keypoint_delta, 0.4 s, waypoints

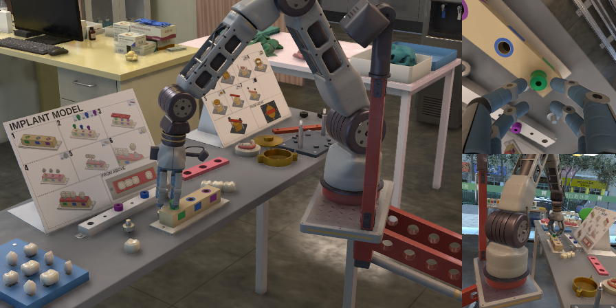R -161 752 1579, -13 99 -2, 14 0 -99, 30, tips 19 -23 147, 18 23 147, -18 23 147, -18 -22 147. Base. Camera 826, 0 37 93, 100 0 0

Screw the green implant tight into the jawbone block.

R500500500484501453546500501t500500500i500501500m500500500r500500500
